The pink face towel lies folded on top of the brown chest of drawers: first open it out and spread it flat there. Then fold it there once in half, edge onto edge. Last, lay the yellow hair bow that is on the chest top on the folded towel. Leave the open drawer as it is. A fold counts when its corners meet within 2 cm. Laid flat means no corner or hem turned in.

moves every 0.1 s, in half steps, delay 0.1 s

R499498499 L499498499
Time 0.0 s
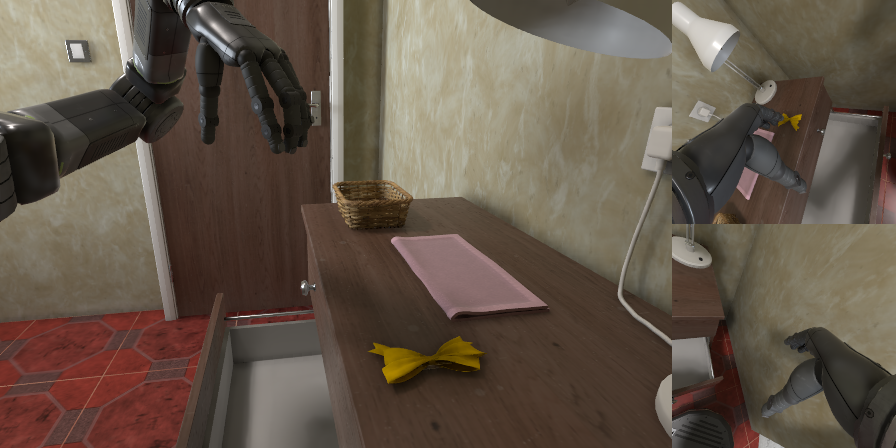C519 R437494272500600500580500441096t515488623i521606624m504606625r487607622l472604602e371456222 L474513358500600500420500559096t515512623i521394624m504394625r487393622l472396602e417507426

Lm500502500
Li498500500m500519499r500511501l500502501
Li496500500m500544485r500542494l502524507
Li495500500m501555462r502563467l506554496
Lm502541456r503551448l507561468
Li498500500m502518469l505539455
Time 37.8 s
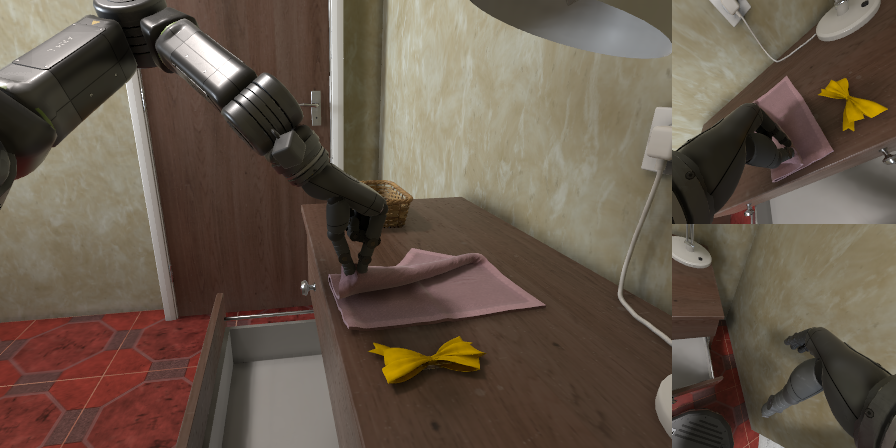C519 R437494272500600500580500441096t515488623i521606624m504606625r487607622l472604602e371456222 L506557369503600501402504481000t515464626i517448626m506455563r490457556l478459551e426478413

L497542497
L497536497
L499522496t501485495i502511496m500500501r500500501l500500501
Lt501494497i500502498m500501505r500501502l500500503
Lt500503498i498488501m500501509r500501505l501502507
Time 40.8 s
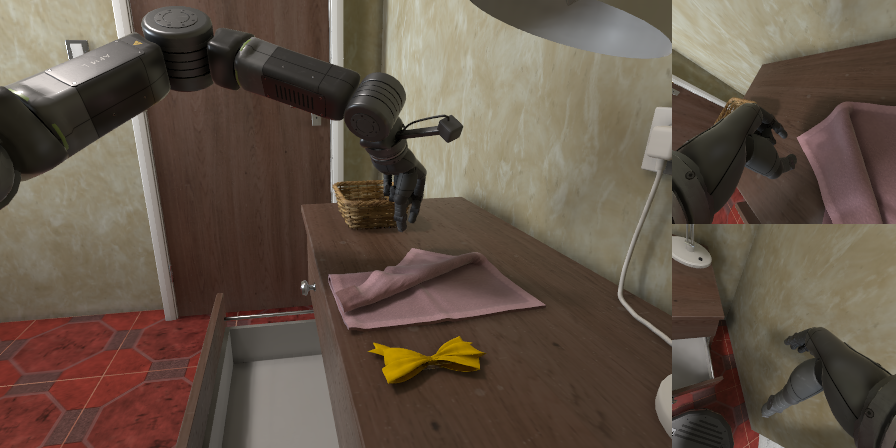C519 R437494272500600500580500441096t515488623i521606624m504606625r487607622l472604602e371456221 L531555413502600503449503414017t515476624i515431625m506456575r490460566l479461560e442486410

L499500501
hold
L497498497500500500500
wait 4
L496496501
hold
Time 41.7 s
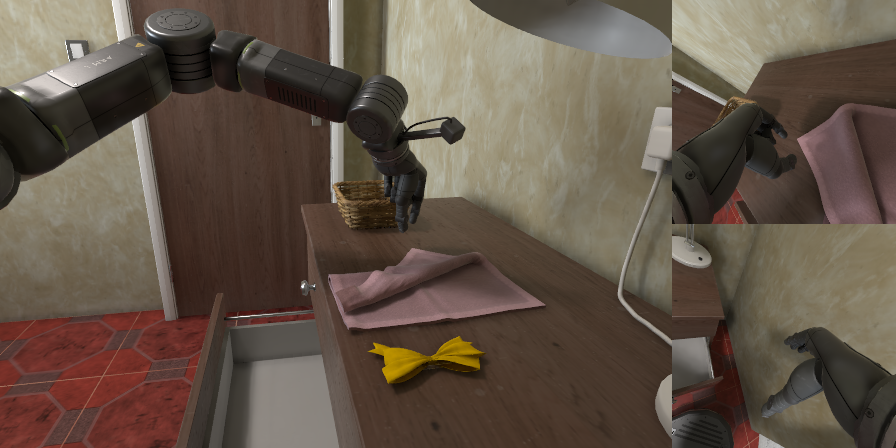C519 R437494272500600500580500441096t515488623i521606624m504606625r487607622l472604602e371456221 L531556414502600503450503414017t515476624i515431625m506456575r490460566l479461560e443487410

hold
hold
L504512499500498500500
L510526499500494500500
L513540499500494500500
L513540499500494500500
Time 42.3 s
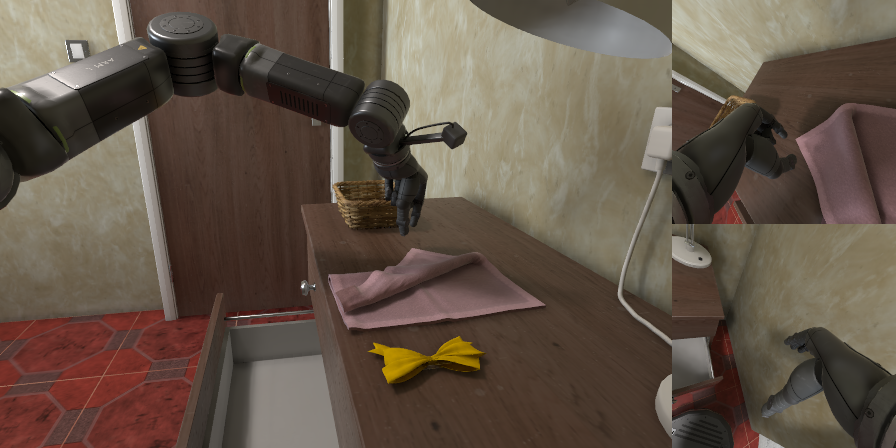C519 R437494272500600500580500441096t515488623i521606624m504606625r487607622l472604602e371456221 L532558414502600503451503413017t515476624i515431625m506456575r490460566l479461560e444489410

L507538499
L501530499
L499520499
L499512499t500498501i499503500
L497506497t500496501i500505500
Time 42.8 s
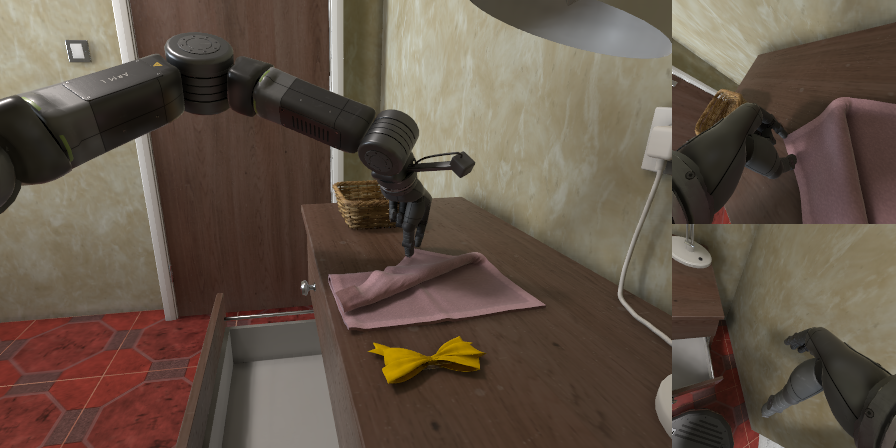C519 R437494272500600500580500441096t515488623i521606624m504606625r487607622l472604602e371456221 L534567414501600503454503411017t515476624i515431625m506456575r490460566l479461560e448495410

L497502497i500505500
L496502498t501494500i501506500
L496504498t500494500i500506500
Lt500494500i500506500
L497504497t500494500i500506500
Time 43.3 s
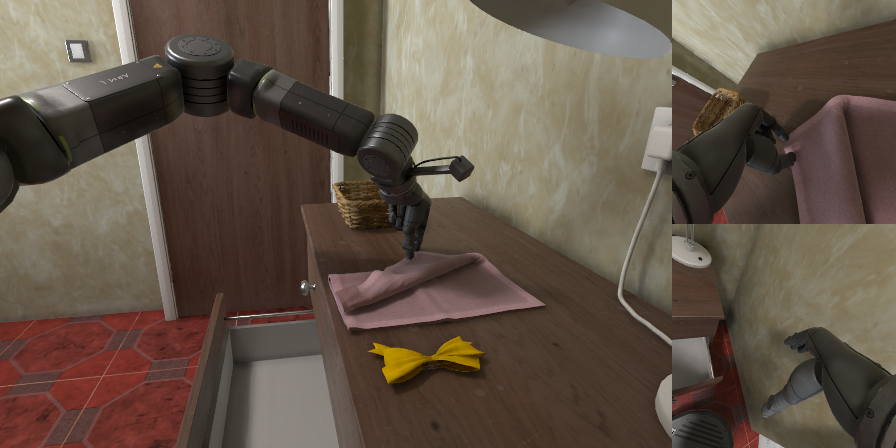C519 R437494272500600500580500441096t515488623i521606624m504606625r487607622l472604602e371456221 L534568413502600503454503412009t515471625i516438626m506456574r490460566l479461560e448495410

L496504496t501493500i501506500
Lt501492499i501507499
L494504497t501492499i501507499
Lt501496499i501508499
L496504498t501493498i501506498m500500499
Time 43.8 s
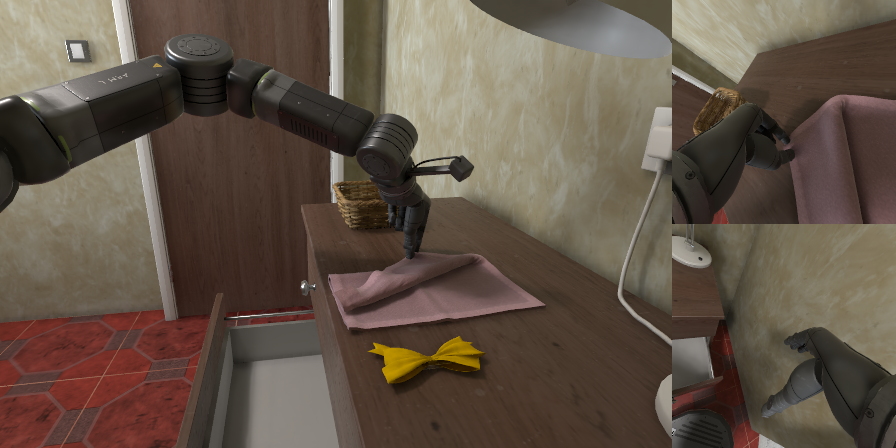C519 R437494272500600500580500441096t515488623i521606624m504606625r487607622l472604602e371456222 L534568412502600503454503411001t514466625i516444626m506456574r490460566l479461560e448495410

Lt502488496i502510496m500500497r500500498l500499498
Lt502484495i502513495r500500497l500500497
Lm500500497l501500497
Lm500500497r500500497l501500497
L496502498m500500497r500500497
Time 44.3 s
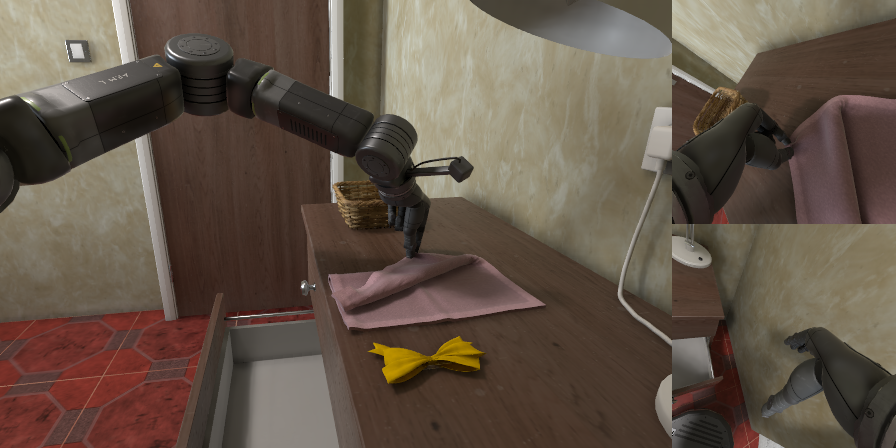C519 R437494272500600500580500441096t515488623i521606624m504606625r487607622l472604602e371456222 L533568412502600503454503411000t514463625i516446626m506456571r490460563l479461557e448495410

L496498498m500500497l500500498
L497492497m500500497r500500497l500500498
L499484496m500500497l500500498
L500474492m500500497r500499497l500499498
L502468487m500500497l500499498e502488493
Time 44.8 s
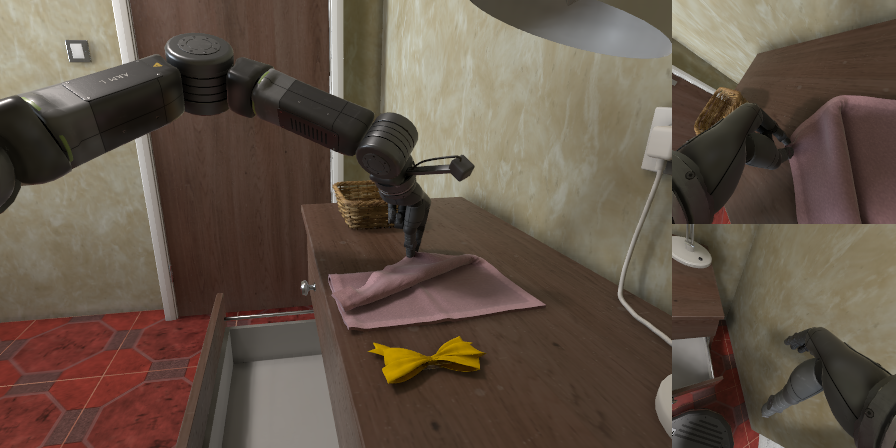C519 R437494272500600500580500441096t515488623i521606624m504606625r487607622l472604602e371456221 L533567412501600503454503411000t514463625i516446626m506456567r490460559l479461554e448495410

L502468487m500500497e503490494
L500478492m500499498r499499499l500499499
hold
Lr500499499l500499499
Lr500498499
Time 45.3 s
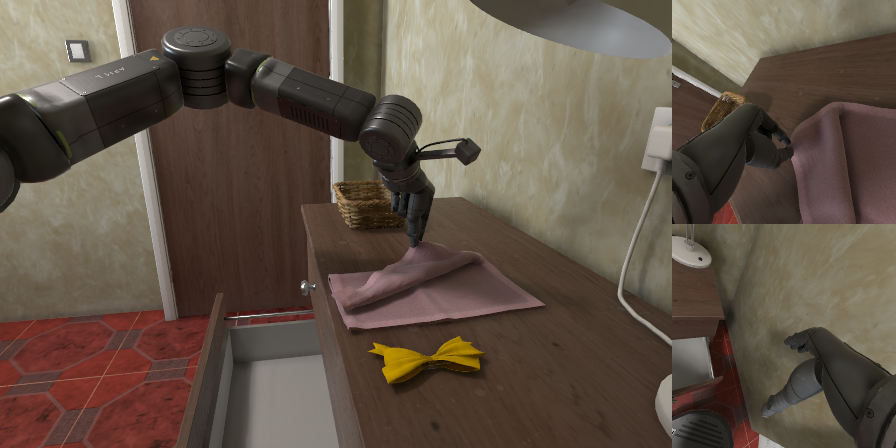C519 R437494272500600500580500441096t515488623i521606624m504606625r487607622l472604602e371456221 L534562410501600503454503411000t514463625i516446626m506455563r490459557l478459551e448493409

hold
L500492494501504499500
L505486487501510499500
L509480478500520500500
L513474468500528500500
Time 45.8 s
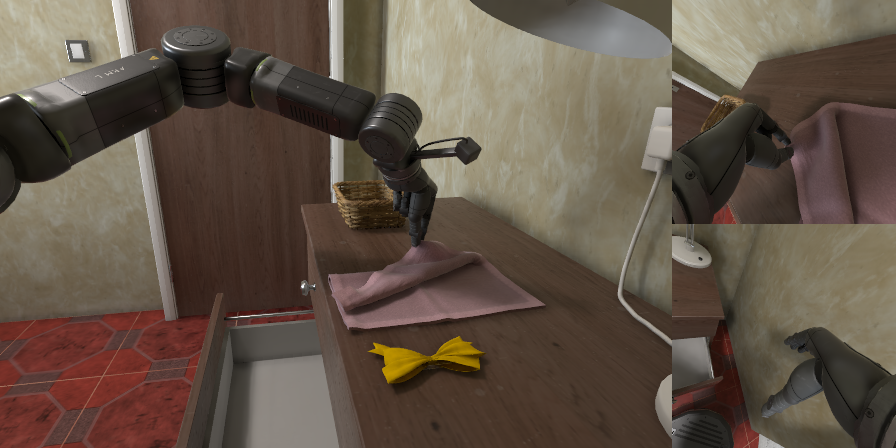C519 R437494272500600500580500441096t515488623i521606624m504606625r487607622l472604602e371456221 L535561408502600503449504414000t514463625i516446626m506455563r490457556l478458551e448492409

L516472462500534500500
L519472459499536499500
L522476459500536500500
L525480462500536500500
L528486465500538500500
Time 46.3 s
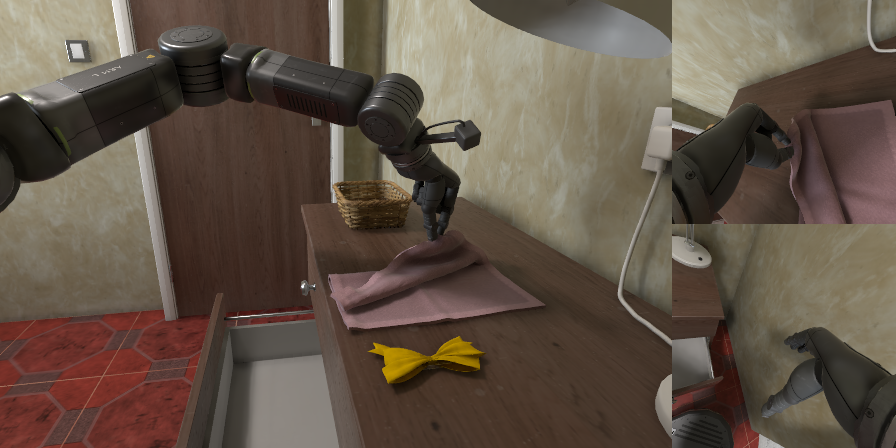C519 R437494272500600500580500441096t515488623i521606624m504606625r487607622l472604602e371456221 L541555399502600503426504433000t515463625i516446626m506455563r490457556l478458551e447492409

L529490467499538499500
L532494467499538499500
L533494468500536500500e517524495
L532494470500536500500
L529494472499534499500
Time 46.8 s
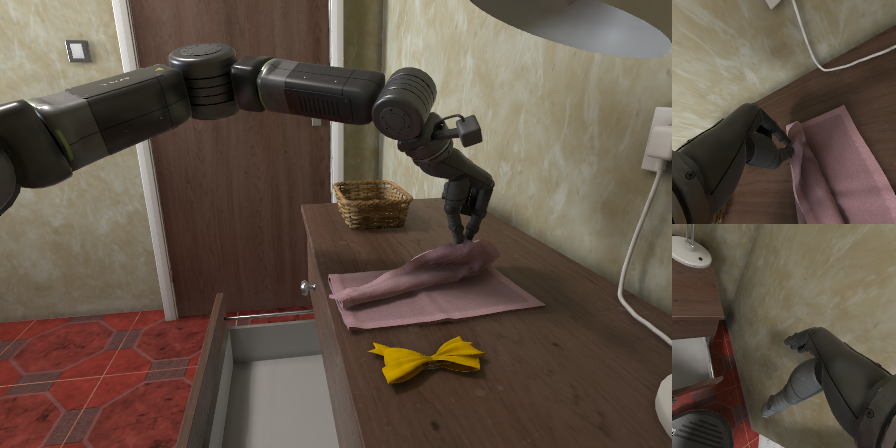C519 R437494272500600500580500441096t515488623i521606624m504606625r487607622l472604602e371456221 L549553390503600502408503461000t516463625i516446626m506455563r490457556l478458551e451497409

L523494478499528499500
L516496485499520499500
L509496489500512500500
L503498492
hold
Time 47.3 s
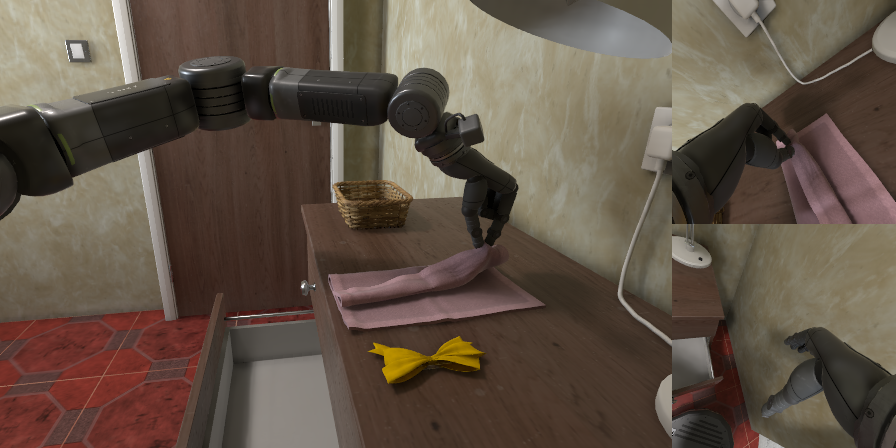C519 R437494272500600500580500441096t515488623i521606624m504606625r487607622l472604602e371456221 L554553386503600501402503479000t516463625i516446626m506455563r490457556l478458551e454501407

hold
hold
hold
L503498486
L509500475
L510514479
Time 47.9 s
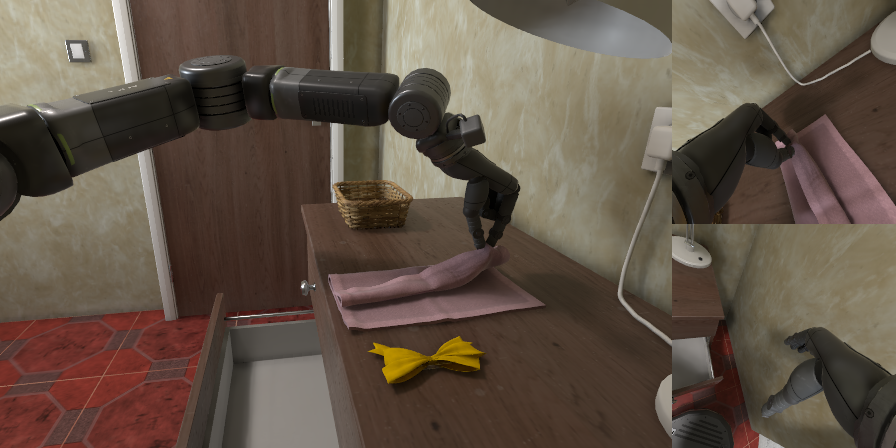C519 R437494272500600500580500441096t515488623i521606624m504606625r487607622l472604602e371456221 L555553385503600501402503479000t516463625i516446626m506455563r490457556l478458551e455501406

L510528493
L511540500
L513542502
L511536500
L508526500t500487496
